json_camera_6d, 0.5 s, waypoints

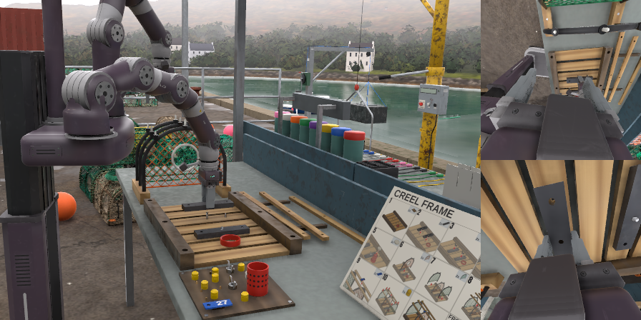R -114 151 1725, -3 98 21, 35 20 -91, 40. L -295 -226 1831, -2 98 21, 99 0 10, 94. Base. Camera 591, 2 -98 -21
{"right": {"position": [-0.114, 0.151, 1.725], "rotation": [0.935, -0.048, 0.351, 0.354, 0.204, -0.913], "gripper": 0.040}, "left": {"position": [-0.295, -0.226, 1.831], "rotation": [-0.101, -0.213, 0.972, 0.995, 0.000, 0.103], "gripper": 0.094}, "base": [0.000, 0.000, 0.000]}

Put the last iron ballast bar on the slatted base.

{"right": {"position": [-0.117, 0.156, 1.727], "rotation": [0.932, -0.049, 0.360, 0.362, 0.203, -0.910], "gripper": 0.030}, "left": {"position": [-0.295, -0.226, 1.831], "rotation": [-0.101, -0.214, 0.972, 0.995, -0.001, 0.103], "gripper": 0.094}, "base": [0.000, 0.000, 0.000]}
